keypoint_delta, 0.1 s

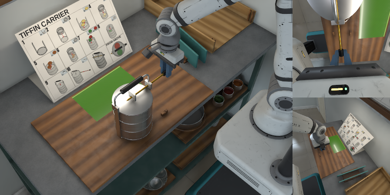R 68 916 837, 0 100 0, -69 0 72, 14. Base. Camera 1105, 0 79 62, 100 0 0

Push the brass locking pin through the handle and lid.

R481500482490500511510500490 B500500500
